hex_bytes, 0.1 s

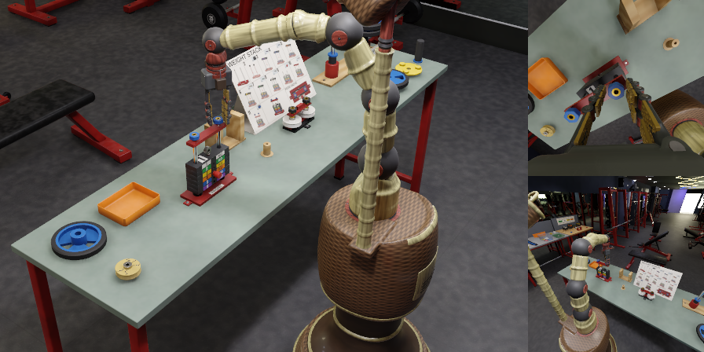R -143 1208 2085, 0 100 0, 91 0 40, 41. Base. Camera 1463, 1 57 82, 100 -1 0

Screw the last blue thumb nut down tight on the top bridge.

800800800800800800CE0800800800
